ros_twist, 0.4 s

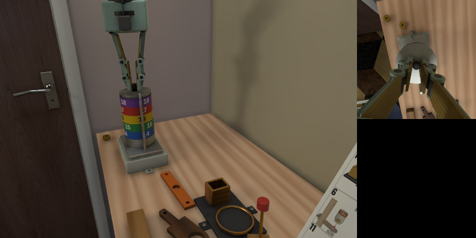R 543 749 1072, 3 9 -100, 95 -30 0, 16. Camera 408 -43 1273, 31 87 -39, 94 -35 -3

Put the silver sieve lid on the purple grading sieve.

twist: {linear: {x: 0.000, y: 0.001, z: -0.021}, angular: {x: 0.00, y: 0.00, z: 0.00}}
gripper: {position: 0.012}
